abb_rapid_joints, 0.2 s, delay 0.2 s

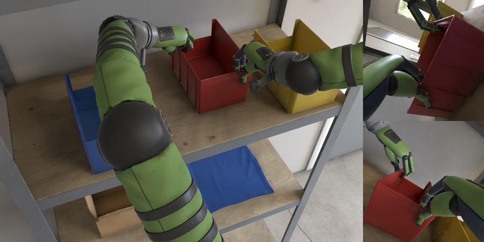R joints -33 12 6 120 -97 44 103, 586 -27 103, 42 0 -91, 91 0 42, 4, tips 15 32 146, 23 53 144, 6 50 144. L joints -5 31 -1 79 48 54 -132, 752 90 103, 54 -33 -77, 19 95 -27, 10, tips 15 -24 147, 23 -49 144, 6 -49 144. Torso joints 492. Camera -53 392 761, 62 -24 -74, -36 -93 0
T_ROB_R: MoveAbsJ [-32.7,12.5,6.4,120.5,-97.0,44.3,103.1], vmax, fine, tool0;
T_ROB_R: g_MoveTo 4.3;
T_ROB_R: Set_thumb [15.5,32.0,146.0];
T_ROB_R: Set_index [22.9,52.7,143.6];
T_ROB_R: Set_middle [6.0,50.0,144.2];
T_ROB_L: MoveAbsJ [-5.3,31.3,-0.5,78.9,47.9,53.5,-132.3], vmax, fine, tool0;
T_ROB_L: g_MoveTo 10.0;
T_ROB_L: Set_thumb [14.8,-24.3,146.7];
T_ROB_L: Set_index [23.0,-49.4,143.9];
T_ROB_L: Set_middle [6.1,-49.2,143.7];
Set_torso [491.7];

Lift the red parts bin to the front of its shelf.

T_ROB_R: MoveAbsJ [-32.7,12.4,6.4,120.3,-96.7,44.3,102.8], vmax, fine, tool0;
T_ROB_R: g_MoveTo 0.0;
T_ROB_R: Set_thumb [15.7,39.9,145.4];
T_ROB_R: Set_index [22.5,48.8,142.3];
T_ROB_R: Set_middle [6.1,46.1,142.6];
T_ROB_L: MoveAbsJ [-5.4,31.3,-0.6,78.7,47.7,53.6,-132.1], vmax, fine, tool0;
T_ROB_L: g_MoveTo 0.0;
T_ROB_L: Set_thumb [15.9,-42.8,145.6];
T_ROB_L: Set_index [21.1,-38.4,139.0];
T_ROB_L: Set_middle [6.1,-43.3,140.8];
